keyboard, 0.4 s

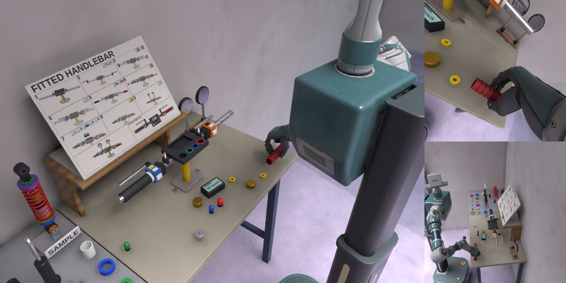R 216 874 1021, 0 100 0, -79 0 61, 23, tips 15 27 124, 23 66 125, 6 66 125, -10 41 57, -21 41 52. Base. Camera 924, -2 62 78, 100 3 0

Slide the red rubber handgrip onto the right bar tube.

> a38 r48 w68 i4 l3 x15 ring -1 1 -1
